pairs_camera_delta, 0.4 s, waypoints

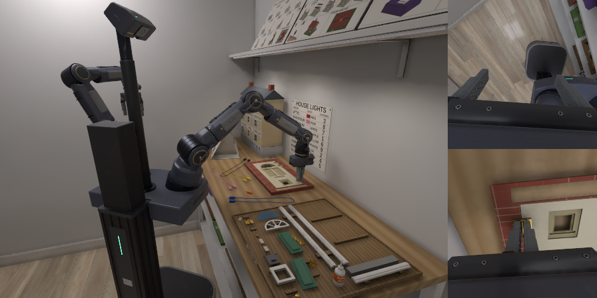R 392 146 1247, 2 95 33, -97 10 -23, 4. L -525 -206 1406, 3 95 32, 94 8 -34, 110. Base. Camera 1471, -3 -95 -32

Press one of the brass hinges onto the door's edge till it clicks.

R: position x=+0 y=+7 z=+3 grip=-4 | L: position x=+0 y=+0 z=+0 rotation rx=+0.1 ry=+0.0 rz=+0.0 | base forward=+0 left=+0 turn_left=+0.0
